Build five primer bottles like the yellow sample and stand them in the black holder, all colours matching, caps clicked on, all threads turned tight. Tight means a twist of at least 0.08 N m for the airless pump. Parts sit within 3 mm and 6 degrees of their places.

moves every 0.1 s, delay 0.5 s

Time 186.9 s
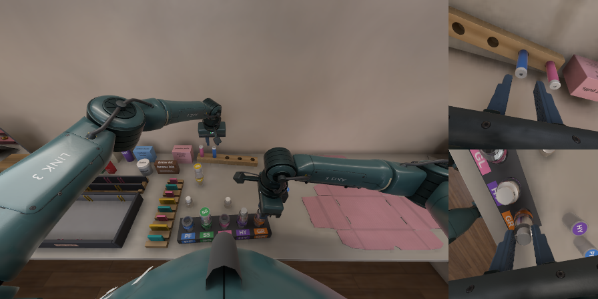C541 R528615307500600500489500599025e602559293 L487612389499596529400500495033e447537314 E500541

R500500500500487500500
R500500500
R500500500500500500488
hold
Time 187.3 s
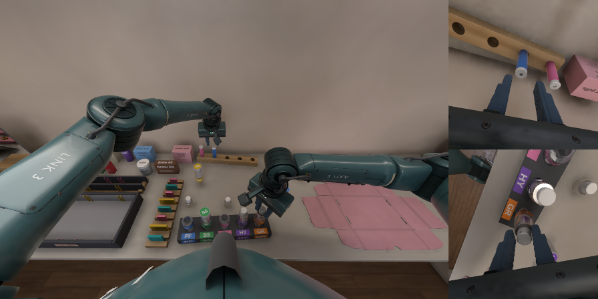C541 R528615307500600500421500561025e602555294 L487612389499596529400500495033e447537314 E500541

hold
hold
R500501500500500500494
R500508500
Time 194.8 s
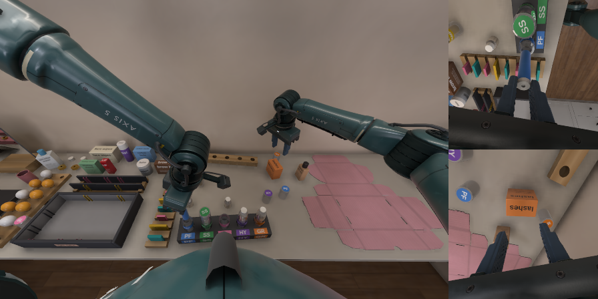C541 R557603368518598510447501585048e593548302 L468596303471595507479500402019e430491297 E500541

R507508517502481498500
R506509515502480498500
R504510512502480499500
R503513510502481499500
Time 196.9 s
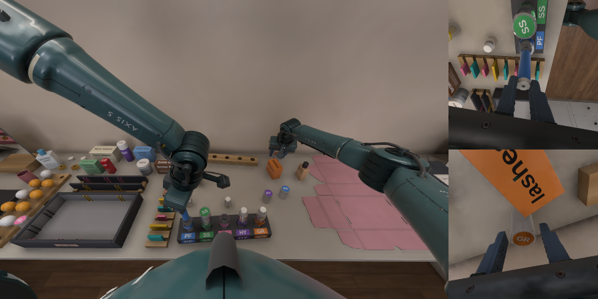C541 R566633387506596529402500521048e586561303 L467598304471596504479498402019e429492298 E500541

hold
L500514500e499515510
L500528500e496531519
L499536500e494541522
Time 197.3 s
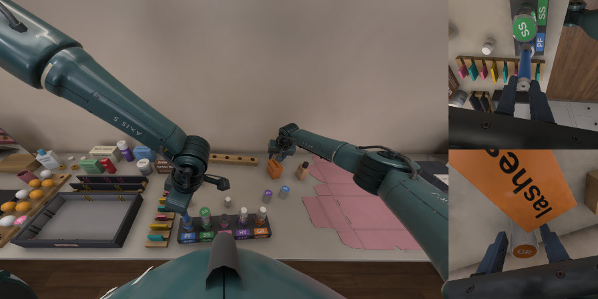C541 R566636387506595529402500521048e584562303 L467600304471596504479498402019e431494299 E500541

L499534500e493542519
L500527500e494535514
L500516500e495524508
L500508500e495515504
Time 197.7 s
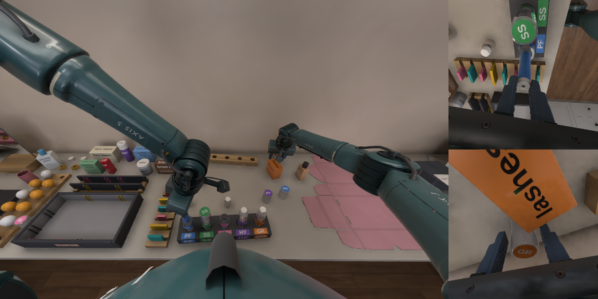C541 R566636388506595529402500521048e584562303 L467606304471596504479498402019e430500303 E500541

L500503500e495510502
hold
hold
hold
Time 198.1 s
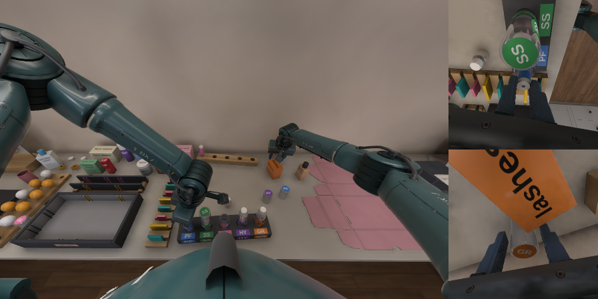C541 R566637387506595529402500521048e584562303 L467617304471596504479498402019e427514309 E500541

R500500500500500500482 L500500500500500501510
L500500500500500501509
L500500500500500500500
hold
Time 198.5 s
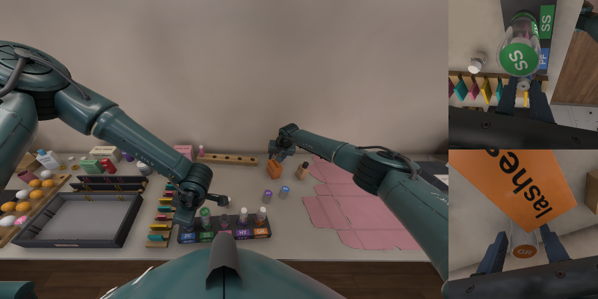C541 R566637387506595529402500521048e584562303 L467618304471596504479498402019e426517310 E500541

hold
hold
R500492500 L500492500
R500477500 L500479500
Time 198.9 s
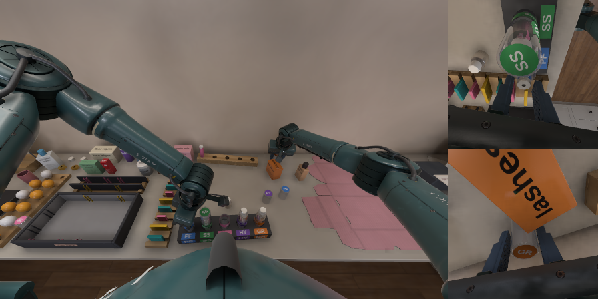C541 R566637387506595529402500521034e584562303 L467618304471596504479498402028e426517310 E500541

R500460500 L500469501500498499500
R500450499 L500467504499494497500
R499447499499498500500 L498473514499490494500
R498449499499493500500 L495483528500488493500
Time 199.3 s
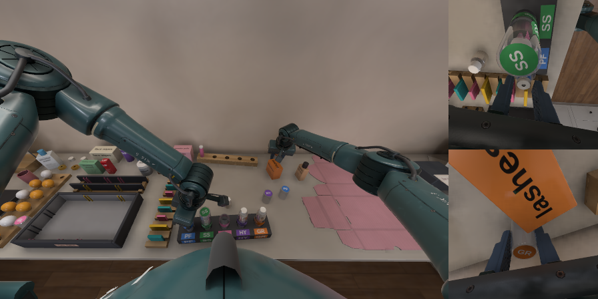C541 R566636387506596529402500521033e585562303 L467617304471596504479498402028e426516309 E500541

R495456493500488500500 L493493538500487492500
R492464483500484500500 L492501542500486492500
R487474471500482500500 L493509537501486492514
R481482460500482500500 L495517530502486492500e492514501
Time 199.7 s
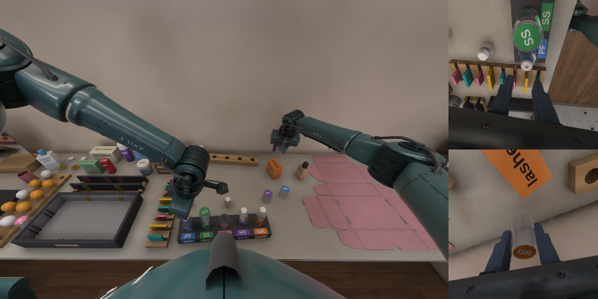C541 R566620387506595529402500521033e589556303 L467606305474596502485498401028e421510306 E500541

R478489452500483500500 L498527521502486492500e494517503
R477495449499485500500 L500535512502486493500e491528504
R477499449499486500500 L500538505502488494500e490535504
R476502448499485500500 L500537501502491495500e493529503
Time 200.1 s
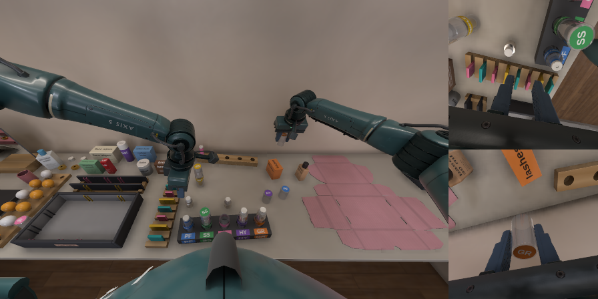C541 R563602383501596530400500502033e596547300 L465603321485599498504499400028e411512303 E500541

R476502448499484500500 L500526500502495497500
R476502448499484500500 L500513500
R476501448499484500500 L501503500
R476501448499485500500
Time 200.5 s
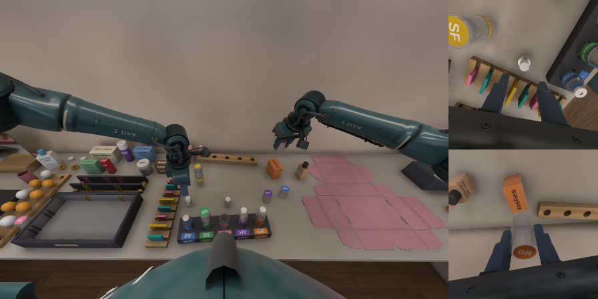C541 R554597363494595529402500479033e606545293 L464615328496600498524499403042e407520304 E500541

R476502448499486500500
R476502448499488501500
R477502450499487501500
R479503453500485500500
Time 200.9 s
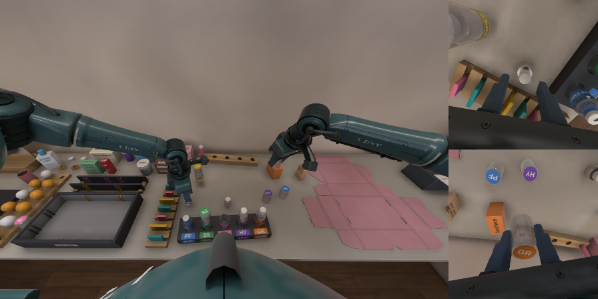C541 R544598342488596527410501457033e613546286 L465624329500600500530500405042e405529305 E500541

R484507465500486500500
R491513480499489500500
R497513493499493500500
R499508499
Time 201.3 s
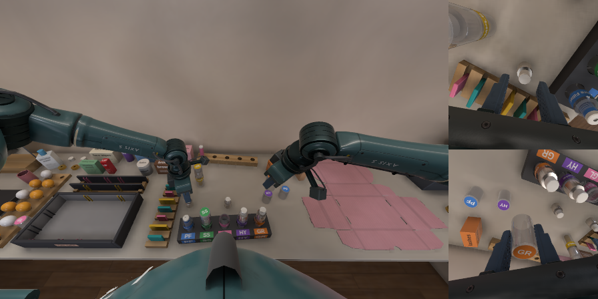C541 R532598317482596523421500438033e614547284 L465624329500600500530500405042e406529305 E500541

hold
hold
hold
R500506500501500501500
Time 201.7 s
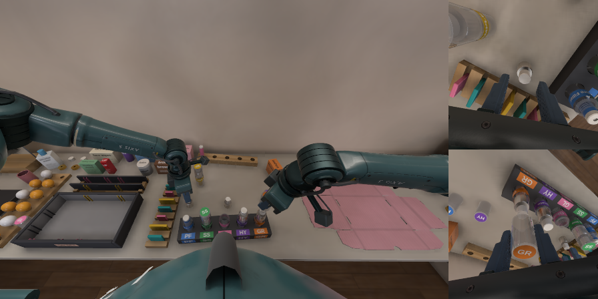C541 R528602307478596520432500426033e614550284 L465624329500600500530500405042e406529305 E500541

R500513500502500501500
R500517499
R500518500
R500518500e500506499
R500518500e500505499
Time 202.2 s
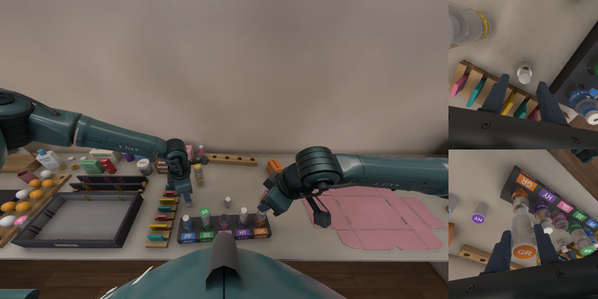C541 R528603308478596520433500426033e614550284 L465624329500600500530500405042e406529305 E500541

R500516500
R500514500
R500509500
hold
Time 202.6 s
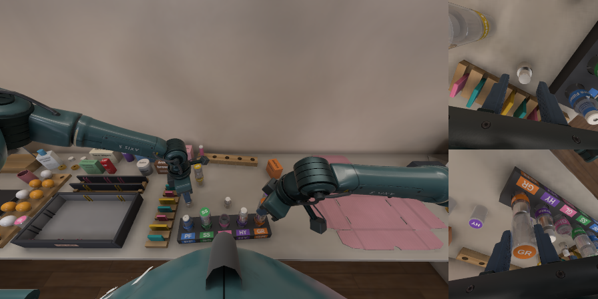C541 R528610307478595521433501426033e614554283 L465624329500600500530500405042e406529305 E500541

R500500500501500501505
hold
R500500500500500500500
R500500500
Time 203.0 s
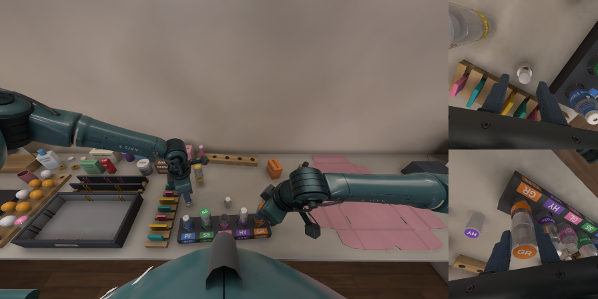C541 R528616307478595521433501426034e614556283 L465624329500600500530500405042e405529305 E500541

hold
hold
hold
R500503500500500500490
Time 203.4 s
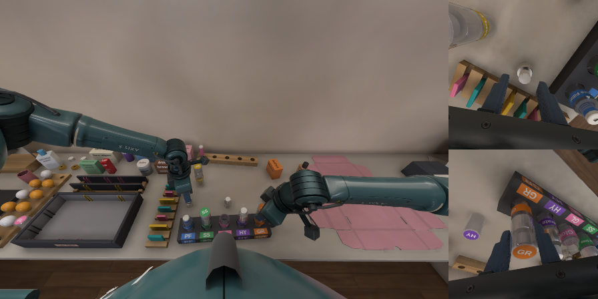C541 R528617307477595522433501426034e614556282 L465624329500600500530500405042e405529305 E500541

R499506501
R499509501
R499512501
R499514501
R500514502
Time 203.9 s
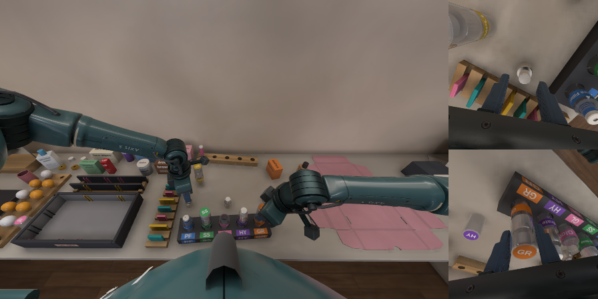C541 R528617307477595522433501426034e614556282 L465624329500600500530500405042e406529305 E500541

R500515501
R501513501
R502507500
R503499499
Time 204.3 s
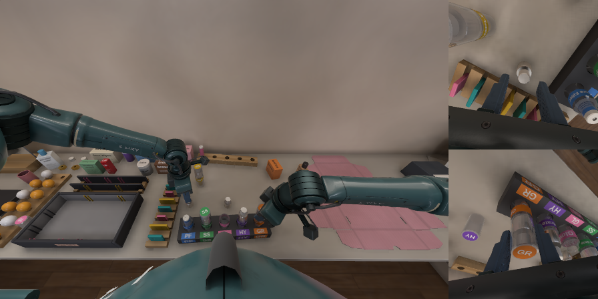C541 R527618308477595522433501426034e613557283 L465624329500600500530500405042e406529306 E500541

R502495499 L500499501500499500500
R501493499 L500499500
R501494498
hold
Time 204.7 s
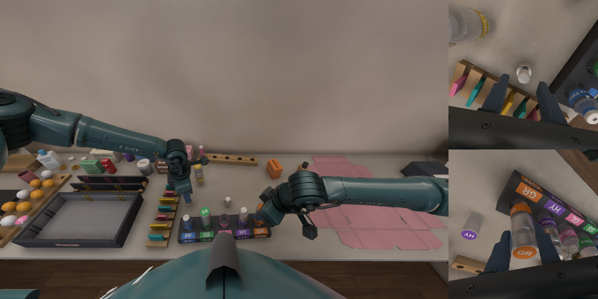C541 R527618308476594522433501426034e614557283 L465624329500600500530500405042e406529306 E500541

hold
hold
R501505499 L500512498500500500494e499512501
R501508499 L500524497e497523501
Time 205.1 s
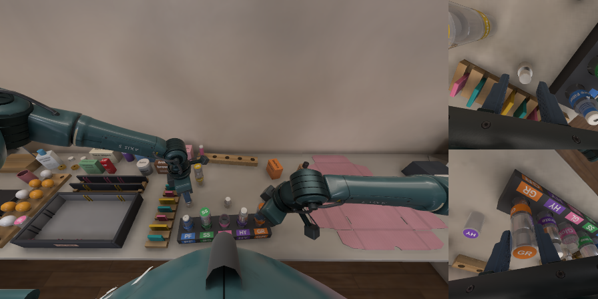C541 R527615308476595522433501426034e614556282 L465624329500600500531500405042e405529305 E500541

R501507499 L499528498
L499526499
L500521499
L500516500
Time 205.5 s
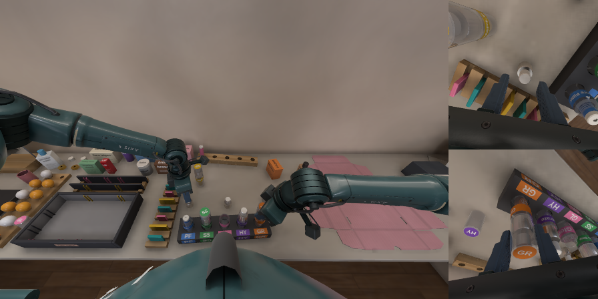C541 R527615308476594522433501426034e614556282 L465624329500600500531500405042e405529305 E500541

L500509500
hold
hold
R502501499499500499510 L500499500500501500486
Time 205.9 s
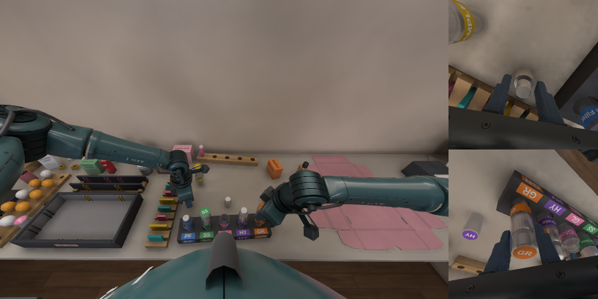C541 R527617308476595522433501426034e614557282 L465636328500600500531500405036e406538306 E500541

R502501499499500499508
hold
hold
R499497500 L500498501
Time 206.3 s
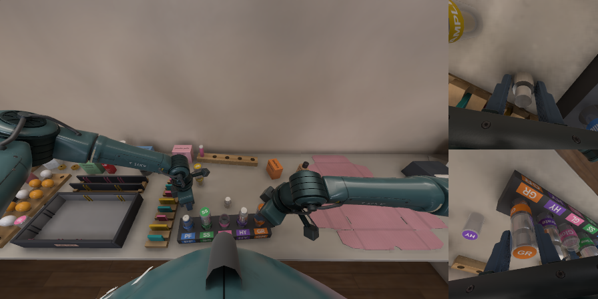C541 R527617308476595522433501426034e614557282 L465639328500600500531500405036e407540307 E500541

R499485500 L501485501500500500493
R500473500500501500500 L501470500
R503469504498505498500 L500456499
R506473510496509496500 L500449500500499500500
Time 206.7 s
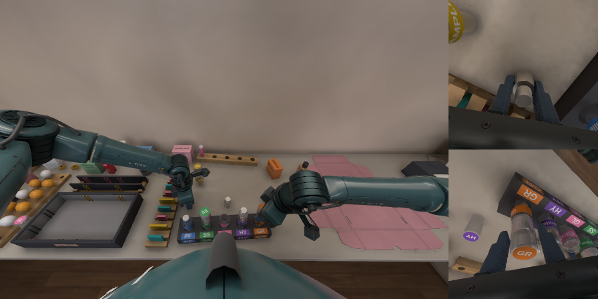C541 R528617307477595522433501426042e614557282 L465638328500600500530500405028e407540307 E500541

R512481522494512495500 L501446500500495500500
R518490533494513495500 L501448497500491500500e492471490
R521497540494513495500 L502455488499487500500e494473490
R521503541493514495506 L504463478499483500500
